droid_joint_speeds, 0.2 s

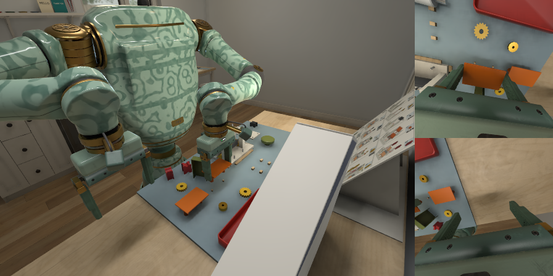R joints 78 75 -80 128 113 -103 84, 367 -326 160, 0 1 -100, 0 -100 -1, 110. L joints 69 0 -82 86 99 -117 122, 406 -69 83, 1 1 -100, 0 -100 -1, 83. Torso joints 327. Base. Camera 712 -423 450, -61 63 -49, 74 67 -7

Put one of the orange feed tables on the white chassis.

[0.00, -0.01, 0.00, 0.00, 0.00, -0.01, 0.01, 0.00, 0.21, 0.41, 0.08, 0.66, 0.45, -0.27, 0.37, 0.34, 0.000, 0.000, 0.000, 0.00]
